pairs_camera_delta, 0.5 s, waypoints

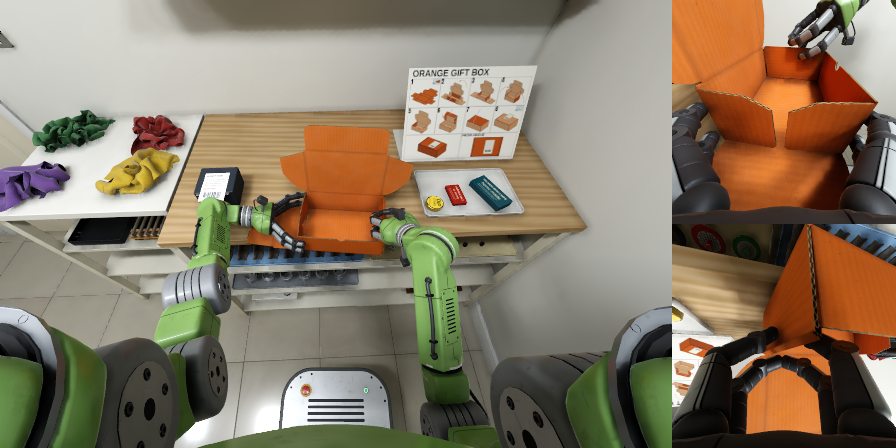R 130 -14 741, -21 -26 94, -96 26 -15, 5, tips 19 -12 142, 18 9 141, -18 2 140, -18 -8 141. L -94 -7 791, 98 9 19, 3 83 -56, 126, tips 17 85 138, 18 -87 137, -18 -85 139, -18 85 138. Base. Head 0 56. Camera 1571, 0 -56 -83

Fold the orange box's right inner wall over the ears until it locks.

R: position x=+6 y=-1 z=+1 rotation rx=+3.8 ry=-1.4 rz=+2.3 grip=-5 thumb thumb_x=+0 thumb_y=+12 thumb_z=-2 index index_x=+0 index_y=-15 index_z=-4 middle middle_x=+0 middle_y=-15 middle_z=-5 ring ring_x=+0 ring_y=+15 ring_z=-5 | L: position x=+0 y=+0 z=+0 rotation rx=+0.0 ry=+0.1 rz=+0.2 thumb thumb_x=+1 thumb_y=-2 thumb_z=+1 index index_x=+0 index_y=+5 index_z=+3 middle middle_x=+0 middle_y=+0 middle_z=+0 ring ring_x=+0 ring_y=+0 ring_z=+0
